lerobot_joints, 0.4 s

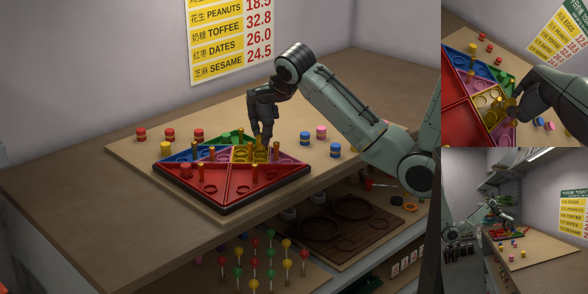R joints -57 5 121 -22 -92 28, 401 377 77, 4 2 -100, 93 37 5, 11, tips 19 34 149, 21 75 150, 8 53 80, -13 50 72. Torso joints 676. Base. Camera -898 451 726, 89 2 -46, 0 -100 -4
{"j1.pos": -56.7, "j2.pos": 5.1, "j3.pos": 121.4, "j4.pos": -21.5, "j5.pos": -92.1, "j6.pos": 27.6, "grip.pos": 9, "thumb_x.pos": 19.3, "thumb_y.pos": 34.3, "thumb_z.pos": 148.7, "index_x.pos": 21.0, "index_y.pos": 74.7, "index_z.pos": 150.3, "middle_x.pos": 8.0, "middle_y.pos": 53.1, "middle_z.pos": 79.8, "ring_x.pos": -13.3, "ring_y.pos": 50.2, "ring_z.pos": 71.6, "t1.pos": 676.2, "forward.pos": 0.0, "left.pos": 0.0, "turn_left.pos": 0.0}

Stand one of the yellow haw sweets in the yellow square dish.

{"j1.pos": -56.8, "j2.pos": 4.2, "j3.pos": 120.1, "j4.pos": -21.6, "j5.pos": -90.2, "j6.pos": 28.5, "grip.pos": 0, "thumb_x.pos": 20.2, "thumb_y.pos": 41.8, "thumb_z.pos": 147.2, "index_x.pos": 21.8, "index_y.pos": 68.0, "index_z.pos": 148.5, "middle_x.pos": 7.9, "middle_y.pos": 53.1, "middle_z.pos": 79.6, "ring_x.pos": -13.2, "ring_y.pos": 49.8, "ring_z.pos": 71.8, "t1.pos": 676.2, "forward.pos": 0.0, "left.pos": 0.0, "turn_left.pos": 0.0}
